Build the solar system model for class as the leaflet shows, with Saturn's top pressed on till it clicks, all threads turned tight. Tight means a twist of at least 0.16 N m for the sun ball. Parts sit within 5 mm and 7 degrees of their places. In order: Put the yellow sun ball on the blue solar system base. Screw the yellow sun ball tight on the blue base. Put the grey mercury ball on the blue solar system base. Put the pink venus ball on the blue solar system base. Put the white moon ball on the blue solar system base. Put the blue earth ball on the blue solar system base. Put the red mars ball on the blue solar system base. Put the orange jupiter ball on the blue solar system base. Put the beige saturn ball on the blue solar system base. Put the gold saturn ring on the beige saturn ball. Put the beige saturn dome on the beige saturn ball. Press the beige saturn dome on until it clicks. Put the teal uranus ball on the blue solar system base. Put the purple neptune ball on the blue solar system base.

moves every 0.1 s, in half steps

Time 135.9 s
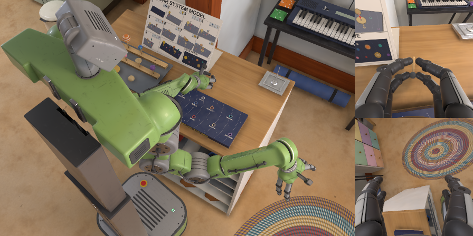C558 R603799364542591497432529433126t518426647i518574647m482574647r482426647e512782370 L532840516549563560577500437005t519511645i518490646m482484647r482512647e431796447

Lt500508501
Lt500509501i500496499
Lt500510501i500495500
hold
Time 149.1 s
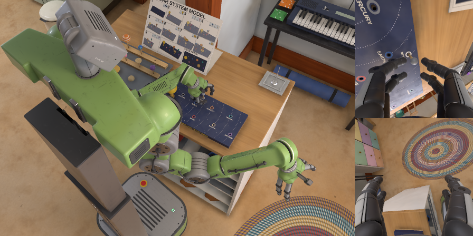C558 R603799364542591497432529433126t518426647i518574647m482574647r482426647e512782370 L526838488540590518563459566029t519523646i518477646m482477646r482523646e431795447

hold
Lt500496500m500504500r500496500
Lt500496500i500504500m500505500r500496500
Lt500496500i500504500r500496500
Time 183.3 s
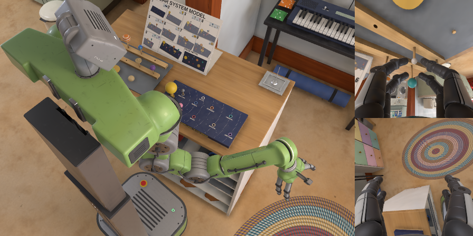C558 R603799365542591497432529433126t518426647i518574647m482574647r482426647e512782370 L403835571497585553400500496024t518521646i518480645m482481646r482519646e408796462

Lt500491498i500514496m500513496r500487496
Lt500501501i500498501m500497501r500503501
Lm500494502
hold
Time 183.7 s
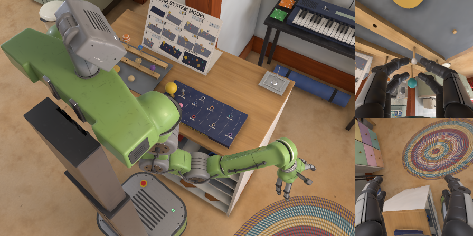C558 R603799364542591497432529433126t518426647i518574647m482574647r482426647e512782370 L403835571497585553400500495023t518521646i518481646m482481646r482519646e408796462

L498500499
hold
hold
hold
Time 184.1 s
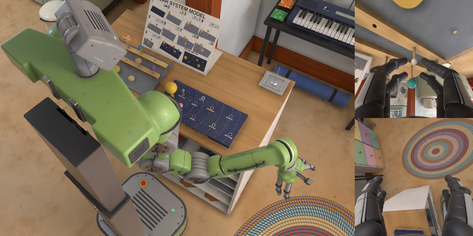C558 R603799364542591497432529433126t518426647i518574647m482574647r482426647e512782370 L403835571497585553400500495027t518522647i518479646m482479646r482521647e408796462

hold
Lt500499500r500499500
Lt500495500i500504500m500504500r500495500
L498498499
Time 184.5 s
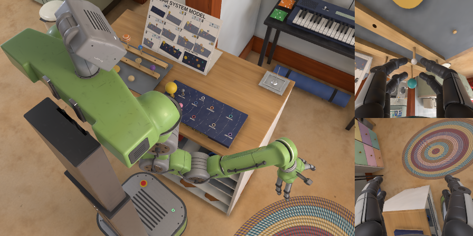C558 R603799364542591497432529433126t518426647i518574647m482574647r482426647e512782370 L403835571497585553400500495022t518519647i518480646m482480646r482519647e408796462

Lt500495500i500504500m500504500r500495500
Lt500495500i500504500m500504500r500495500
Lt500495500i500504500m500504500r500495500
Lt500495500i500504500m500504500r500495500
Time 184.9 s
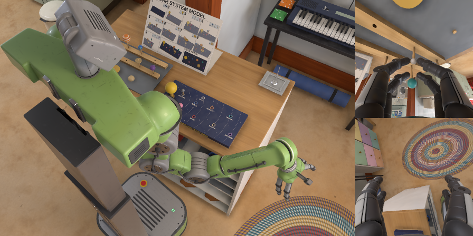C558 R603799364542591497432529433126t518426647i518574647m482574647r482426647e512782370 L403835571497585553400500495012t518513647i518485646m482485646r482513647e408796462

Lt500495500i500504500m500504500r500495500
Lt500499500i500499500m500504500r500495500
Lt500501500m500504500r500495500
Li500500499m500504500r500495500
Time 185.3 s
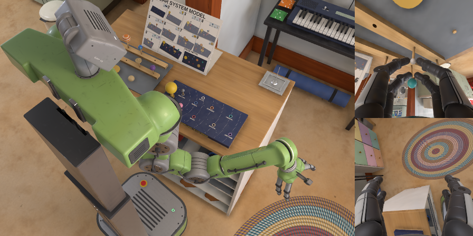C558 R603799364542591497432529433126t518426647i518574647m482574647r482426647e512782370 L403835571497585553400500495012t518512647i518484647m482489646r482508647e408796462

Li500501500m500505500r500495500
Lm500505500r500497500
Lm500505500
Lt500494498i500507498m500507497r500492497
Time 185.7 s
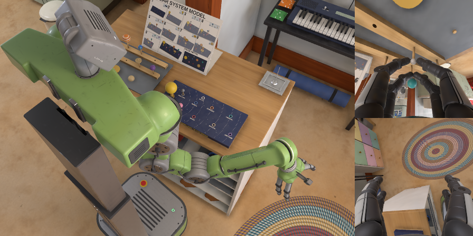C558 R603799364542591497432529433126t518426647i518574647m482574647r482426647e512782370 L403835571497585553400500495012t518513647i518485647m482493647r482506647e408796462

Lt500487495i500516493m500515492r500483491
Lt500482492i500523489m500522487r500475486
Lt500484492
Li500523489
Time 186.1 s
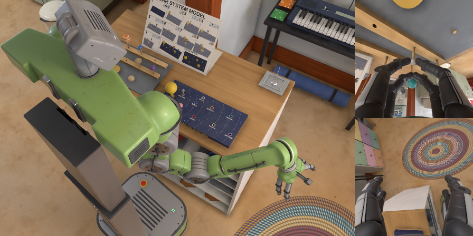C558 R603799364542591497432529433126t518426647i518574647m482574647r482426647e512782370 L403835571497585553400500495007t518509646i518486646m482494646r482504646e408796462

hold
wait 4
L500490497
L500480497
L498476499
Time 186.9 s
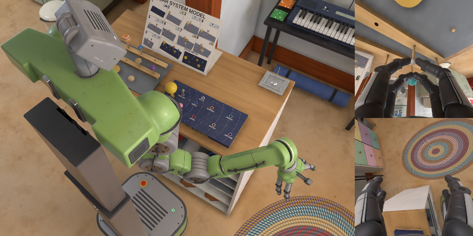C558 R603799364542591497432529433126t518426647i518574647m482574647r482426647e512782370 L403833571497584554400500495007t518509646i518486646m482494646r482504646e408796462

L498478499
L501474498
L505466497
L524456494500504500500
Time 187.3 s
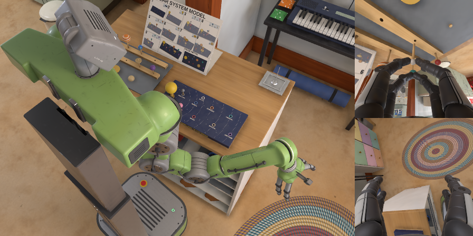C558 R603799364542591497432529433126t518426647i518574647m482574647r482426647e512782370 L404827571498584554400500496007t518509646i518486646m482494646r482504646e409795463

L546450489501510498500
L568446481501514498500
L584450469498518499500
L593456461498520499500
